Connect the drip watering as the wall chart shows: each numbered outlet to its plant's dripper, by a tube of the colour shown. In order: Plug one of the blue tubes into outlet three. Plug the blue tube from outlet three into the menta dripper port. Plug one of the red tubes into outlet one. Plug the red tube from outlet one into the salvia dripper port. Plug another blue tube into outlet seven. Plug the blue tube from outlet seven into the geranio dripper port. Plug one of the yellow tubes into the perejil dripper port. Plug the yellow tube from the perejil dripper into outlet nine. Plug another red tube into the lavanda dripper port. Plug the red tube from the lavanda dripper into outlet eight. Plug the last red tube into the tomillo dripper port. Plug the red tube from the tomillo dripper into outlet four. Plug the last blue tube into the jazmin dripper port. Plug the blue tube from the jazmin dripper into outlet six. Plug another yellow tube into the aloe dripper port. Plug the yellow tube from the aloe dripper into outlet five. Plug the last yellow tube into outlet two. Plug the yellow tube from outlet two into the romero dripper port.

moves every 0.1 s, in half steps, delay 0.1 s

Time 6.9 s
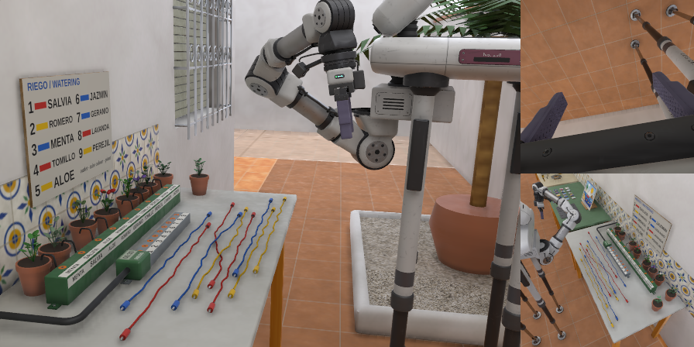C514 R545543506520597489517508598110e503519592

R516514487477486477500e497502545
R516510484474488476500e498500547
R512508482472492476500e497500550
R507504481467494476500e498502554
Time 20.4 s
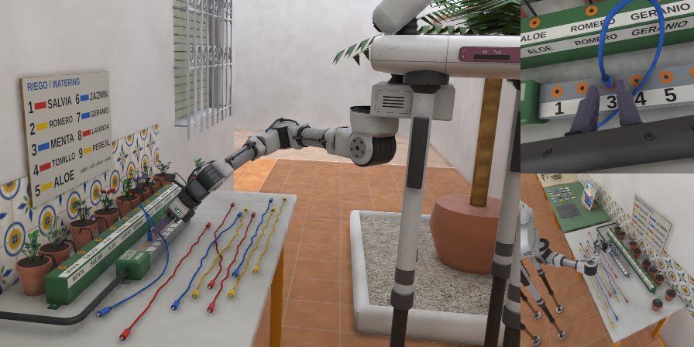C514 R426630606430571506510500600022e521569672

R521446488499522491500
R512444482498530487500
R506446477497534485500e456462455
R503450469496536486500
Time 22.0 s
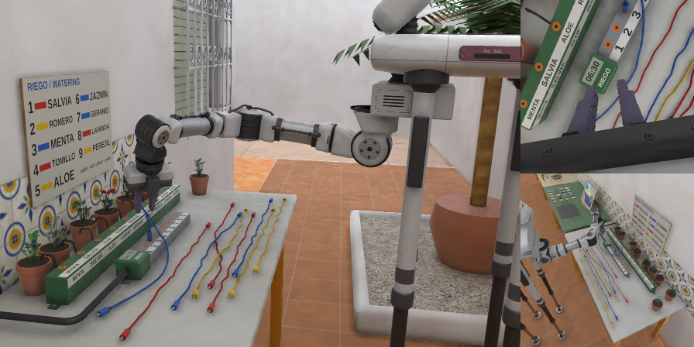C514 R425605562485594530589500546026e490555616

R483514425487534494500e492514412
R483520425486536497500
R484522426486536500500
R486526428486534500500
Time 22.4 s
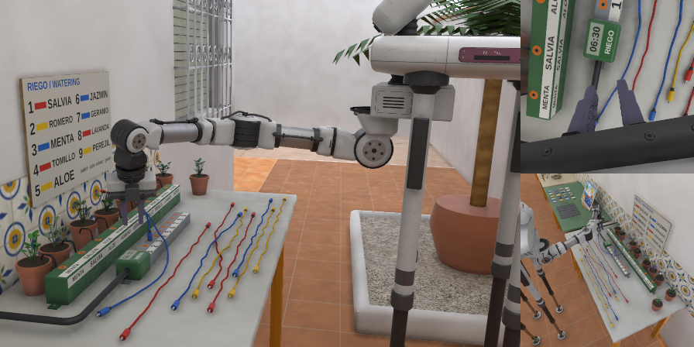C514 R422609544496598522599500517026e488559596

R484532433486534500500
R484536436486534500500
R484540441484534501500
R486544442483534504500
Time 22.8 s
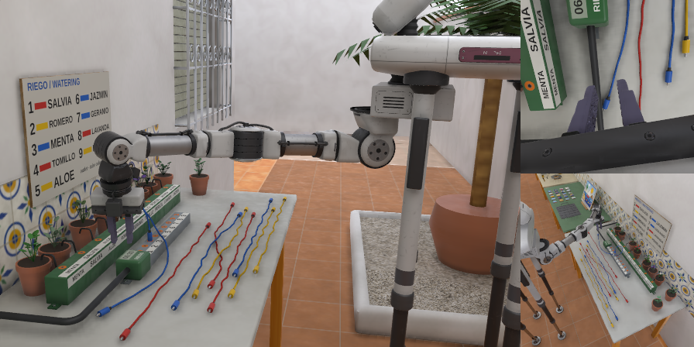C514 R419616532501599512600499494026e491564577

R487548451484534506500
R487552458486534504500
R488556465486534504500
R492560469486534507500e496532508
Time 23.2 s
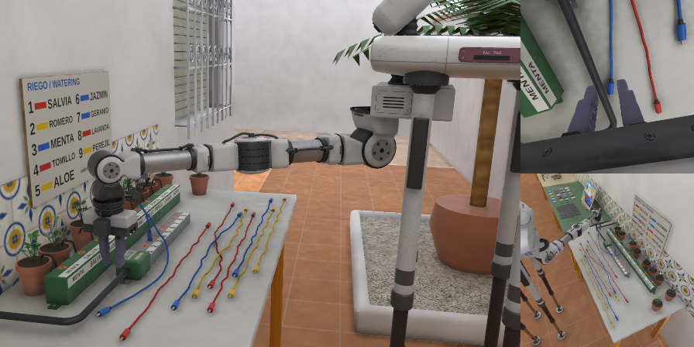C514 R417629521500600500594500465026e496568564

R491564479486534507500e481542554
R493560486486532507500
R498542489493520504500
R497510495497506502500
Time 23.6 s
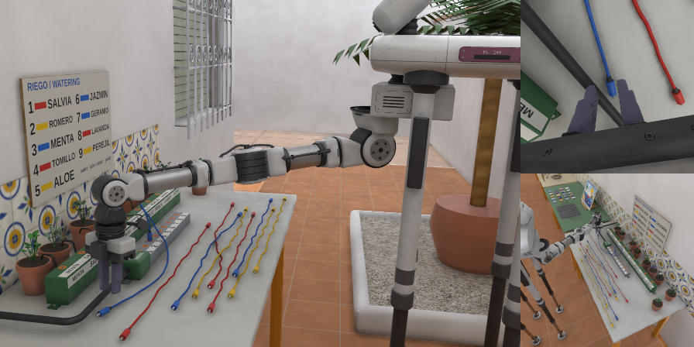C514 R415640519496600493586500448026e493576573

hold
hold
R500502500500500500500
hold
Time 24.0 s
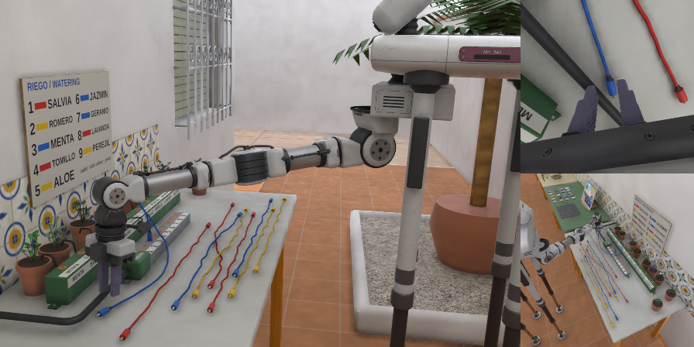C514 R415640519496600492586500448026e493576573

R502480503497494502500
R506442513491484504500
R508422526486478507500
R512428535479476509500
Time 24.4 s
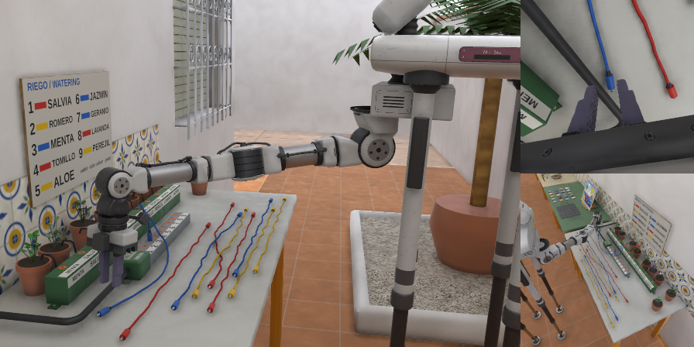C514 R416627522492598484591501459026e489575588

R516448542475478509500e492510628
R518472545469480508500e502522626
R518492545468482507500e516542614
R516508542467486508500
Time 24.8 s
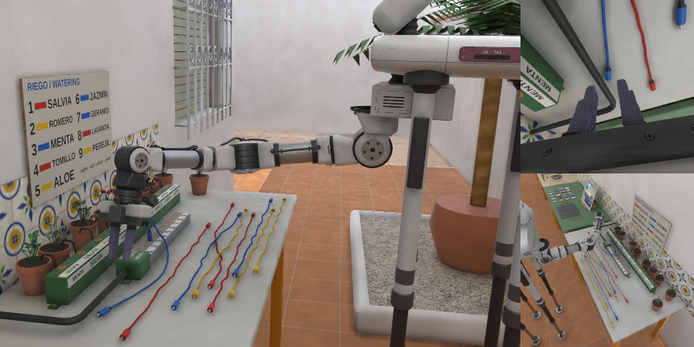C514 R420622532489592462596500472026e490580614

R513520534465490509500
R512530528465492509500
R509536521464492507500
R506542513464494507500
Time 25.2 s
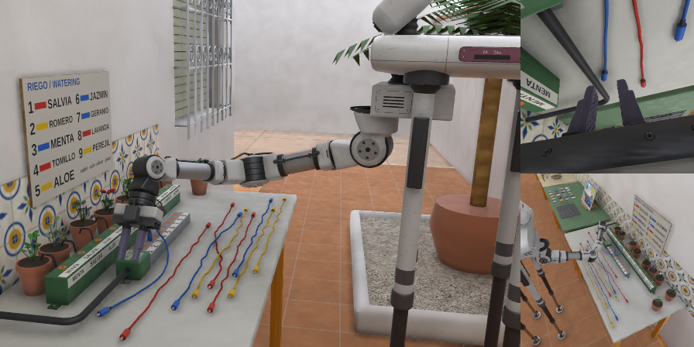C514 R422629538486578439597500478026e498596630

R503536508470496506500
R502518503485498503500
hold
hold
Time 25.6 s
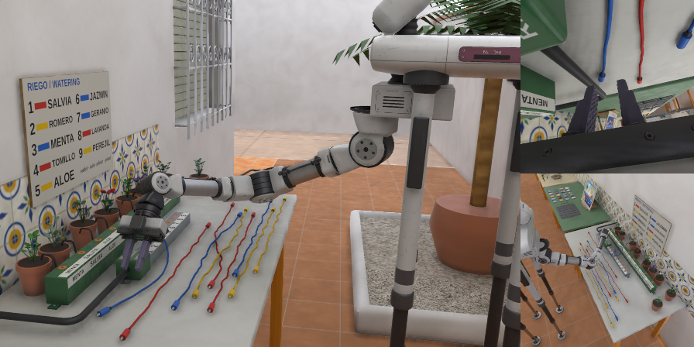C514 R422632539485571431598500479026e503605632

R500500500500500500500
R499504496506502498496
R497508488519508492500e478466486
R497510481528512488500e467448472
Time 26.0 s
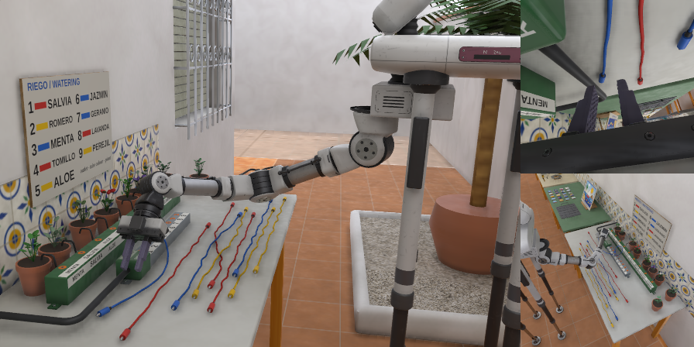C514 R422633537485577438597498475022e501602631

R496510479531514489500
R496512479531516489500
R494510480533516488500
R496508479534514489500
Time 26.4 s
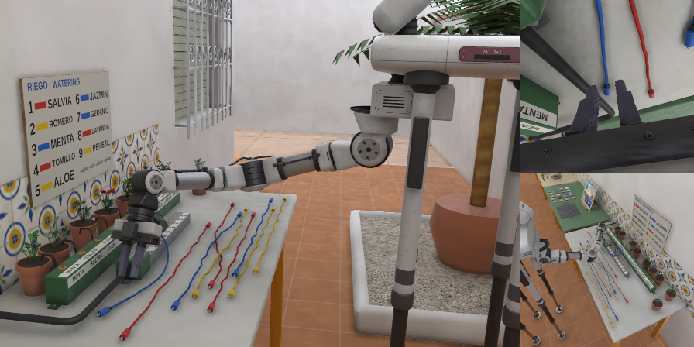C514 R421636533487589457594497465022e494592620

R496508479532514491500
R497508481531514489500
R497506481531514489500
R497510481529514490500
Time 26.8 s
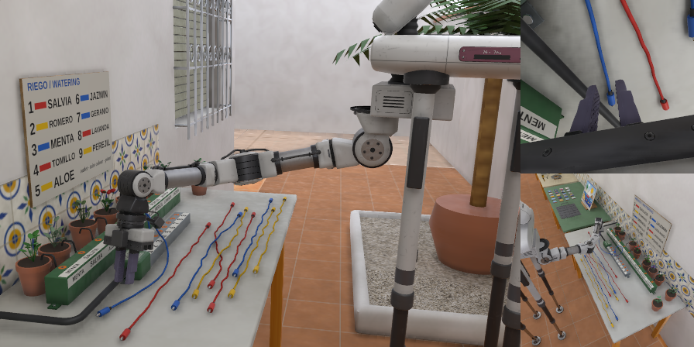C514 R421637528492598480589498455022e490584603

R497518485523512492500
R499530491516506494500
R499544496
R502544499e502514489
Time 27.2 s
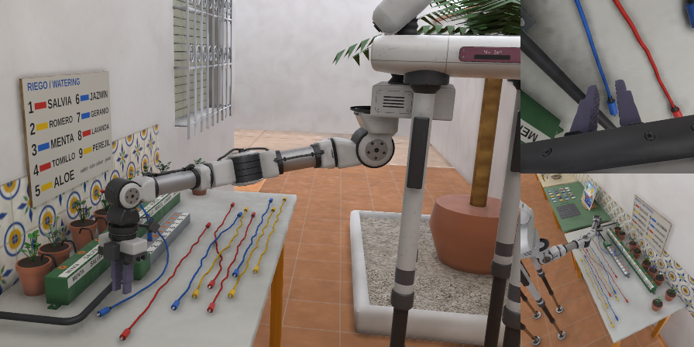C514 R420645526496600493587500450022e490583590

R503534498e503510501
R508520494
R516510492
R521504488
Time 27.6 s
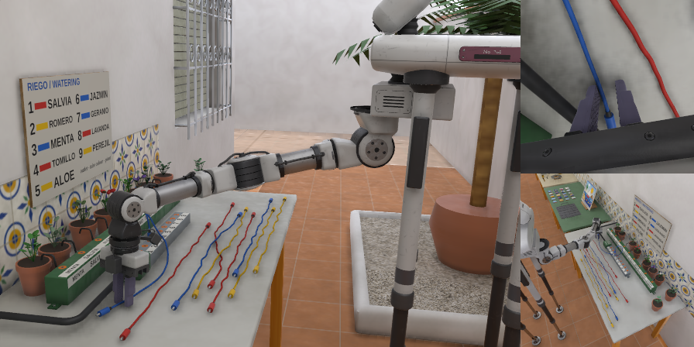C514 R423649524496600492587500450022e491585591

R524502486500502500500
R525496483500500500500e502516506
R521490484e509534499
R512480492e511538495
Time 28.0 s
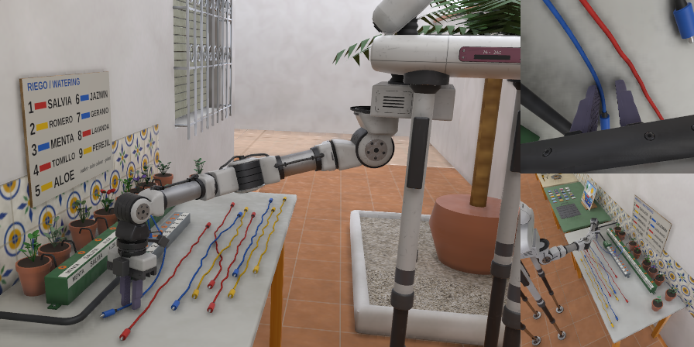C514 R427648521496600492587500450022e491589592

R503466501498500501500e504516502
R497464502492500506504e501516516
R493474500481500511500e510540537
R494488499474500515500e518560548
